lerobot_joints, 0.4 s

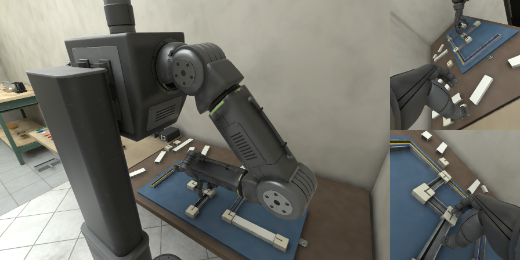R joints 1 46 -80 128 -25 -78 87, 210 -116 39, -6 0 -100, 100 2 -6, 48, tips 12 8 105, 20 69 105, 6 69 105, -8 33 53, -18 34 49. L joints 67 80 -104 104 122 -44 -88, 360 320 139, 0 0 -100, -9 100 0, 50, tips 13 -8 105, 20 -71 105, 5 -70 105, -9 -34 56, -18 -33 50. Torso joints 875. Base. Camera -282 -465 580, 72 56 -42, 60 -80 -5
{"right_j1.pos": 1.4, "right_j2.pos": 46.4, "right_j3.pos": -80.3, "right_j4.pos": 127.7, "right_j5.pos": -25.3, "right_j6.pos": -78.1, "right_j7.pos": 86.7, "right_grip.pos": 60, "right_thumb_x.pos": 12.4, "right_thumb_y.pos": 8.4, "right_thumb_z.pos": 104.6, "right_index_x.pos": 20.4, "right_index_y.pos": 69.5, "right_index_z.pos": 105.2, "right_middle_x.pos": 5.7, "right_middle_y.pos": 69.3, "right_middle_z.pos": 105.4, "right_ring_x.pos": -8.3, "right_ring_y.pos": 33.5, "right_ring_z.pos": 53.5, "right_little_x.pos": -18.4, "right_little_y.pos": 33.6, "right_little_z.pos": 48.6, "left_j1.pos": 66.9, "left_j2.pos": 79.9, "left_j3.pos": -103.7, "left_j4.pos": 103.7, "left_j5.pos": 122.3, "left_j6.pos": -43.6, "left_j7.pos": -87.7, "left_grip.pos": 63, "left_thumb_x.pos": 12.6, "left_thumb_y.pos": -7.6, "left_thumb_z.pos": 104.5, "left_index_x.pos": 20.0, "left_index_y.pos": -70.6, "left_index_z.pos": 105.3, "left_middle_x.pos": 5.2, "left_middle_y.pos": -70.5, "left_middle_z.pos": 105.4, "left_ring_x.pos": -8.6, "left_ring_y.pos": -34.1, "left_ring_z.pos": 55.6, "left_little_x.pos": -18.1, "left_little_y.pos": -32.9, "left_little_z.pos": 50.2, "t1.pos": 874.9, "forward.pos": 0.0, "left.pos": 0.0, "turn_left.pos": 0.0}

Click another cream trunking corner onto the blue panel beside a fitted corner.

{"right_j1.pos": -2.2, "right_j2.pos": 44.7, "right_j3.pos": -76.5, "right_j4.pos": 123.5, "right_j5.pos": -26.3, "right_j6.pos": -74.2, "right_j7.pos": 85.5, "right_grip.pos": 59, "right_thumb_x.pos": 12.2, "right_thumb_y.pos": 8.5, "right_thumb_z.pos": 104.7, "right_index_x.pos": 20.4, "right_index_y.pos": 69.7, "right_index_z.pos": 105.2, "right_middle_x.pos": 5.7, "right_middle_y.pos": 69.5, "right_middle_z.pos": 105.4, "right_ring_x.pos": -8.3, "right_ring_y.pos": 33.5, "right_ring_z.pos": 54.6, "right_little_x.pos": -17.8, "right_little_y.pos": 33.0, "right_little_z.pos": 49.8, "left_j1.pos": 67.0, "left_j2.pos": 79.8, "left_j3.pos": -103.7, "left_j4.pos": 103.6, "left_j5.pos": 122.3, "left_j6.pos": -43.7, "left_j7.pos": -87.6, "left_grip.pos": 63, "left_thumb_x.pos": 12.2, "left_thumb_y.pos": -8.2, "left_thumb_z.pos": 103.7, "left_index_x.pos": 20.1, "left_index_y.pos": -71.1, "left_index_z.pos": 105.1, "left_middle_x.pos": 5.3, "left_middle_y.pos": -71.2, "left_middle_z.pos": 105.2, "left_ring_x.pos": -8.6, "left_ring_y.pos": -34.0, "left_ring_z.pos": 55.2, "left_little_x.pos": -17.4, "left_little_y.pos": -33.0, "left_little_z.pos": 49.5, "t1.pos": 874.6, "forward.pos": -0.1, "left.pos": 0.0, "turn_left.pos": 0.0}
